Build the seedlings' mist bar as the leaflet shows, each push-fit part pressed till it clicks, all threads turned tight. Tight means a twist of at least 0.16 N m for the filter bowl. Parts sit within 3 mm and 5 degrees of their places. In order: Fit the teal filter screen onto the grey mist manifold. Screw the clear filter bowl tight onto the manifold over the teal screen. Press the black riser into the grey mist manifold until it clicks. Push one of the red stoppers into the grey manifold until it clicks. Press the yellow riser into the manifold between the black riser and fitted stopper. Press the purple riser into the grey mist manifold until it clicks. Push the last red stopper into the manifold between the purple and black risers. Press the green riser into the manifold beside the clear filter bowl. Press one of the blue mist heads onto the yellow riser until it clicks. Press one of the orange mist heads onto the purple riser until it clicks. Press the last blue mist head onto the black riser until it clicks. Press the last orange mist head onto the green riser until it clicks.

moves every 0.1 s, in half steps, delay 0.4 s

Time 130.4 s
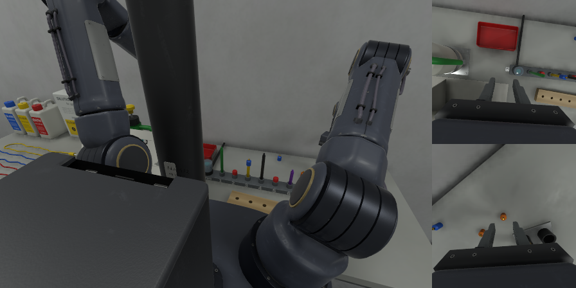C531 R613635424500600500570500428039e587527369 L471596435507597523596500473038e435487371

L390478522485500505500
L404480520487500504500
L416482518491500505500
L440488510493502504500
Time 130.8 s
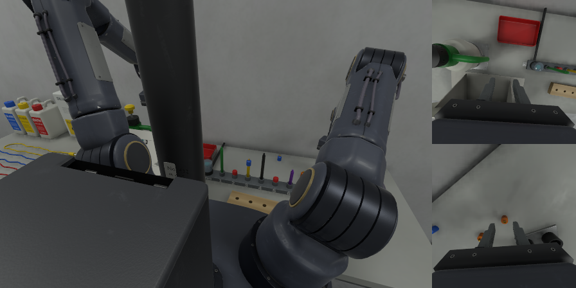C531 R612641425500600500570500428039e587530371 L444590440503599511596500473038e428488370

L460490506494500502500
L480494502
hold
hold
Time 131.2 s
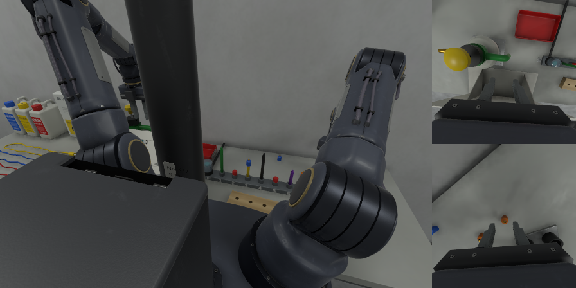C531 R612641425500600500570500428039e587530371 L425587445501600502596500473038e424491373

hold
hold
hold
L503498497
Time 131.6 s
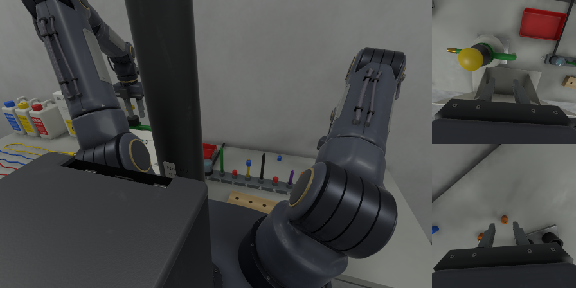C531 R612641425500600500570500428039e587530371 L421586445500600500596499473038e424492375

hold
hold
hold
R501514497
R503532495501500502500
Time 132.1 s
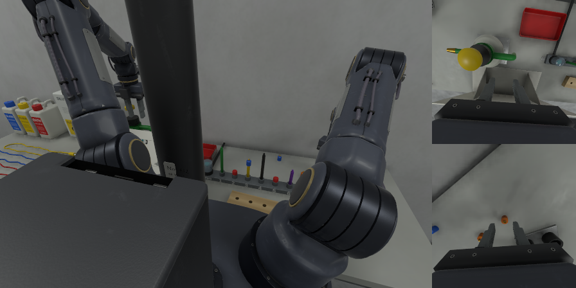C531 R612641425500600500570500428039e587530371 L421586445500600500596500473038e424492375

R501546496
R501548497
R499538498
R499522498
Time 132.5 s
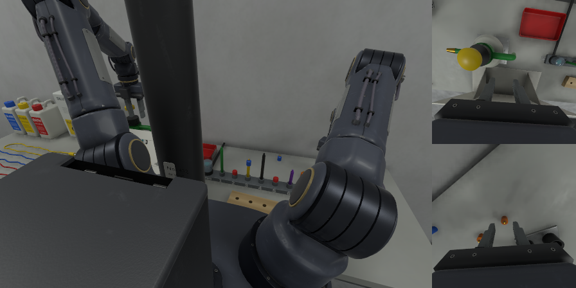C531 R612643425500600500570500428039e587531371 L421586445500600500596500473038e424492375

hold
hold
hold
R501500497500500500461
